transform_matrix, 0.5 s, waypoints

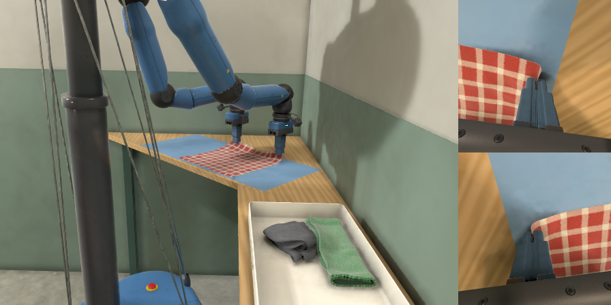R 568 6 836, 0 0 -100, -94 -34 0, 2. L 492 230 835, 0 0 -100, 94 33 0, 2. Base. Camera -202 -1193 1241, 40 87 -28, 91 -42 2
right matrix: 0.338 -0.941 -0.001 0.568 -0.941 -0.338 -0.004 0.006 0.003 0.002 -1.000 0.836; gripper: 0.002
left matrix: -0.333 0.943 -0.001 0.492 0.943 0.333 0.002 0.230 0.002 0.000 -1.000 0.835; gripper: 0.002
base: 0.000 0.000 0.000

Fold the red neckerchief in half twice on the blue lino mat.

right matrix: 0.338 -0.941 0.003 0.521 -0.941 -0.338 -0.001 -0.010 0.002 -0.003 -1.000 0.894; gripper: 0.000
left matrix: -0.333 0.943 0.009 0.444 0.943 0.333 -0.002 0.215 -0.005 0.007 -1.000 0.894; gripper: 0.000
base: 0.000 -0.001 0.000
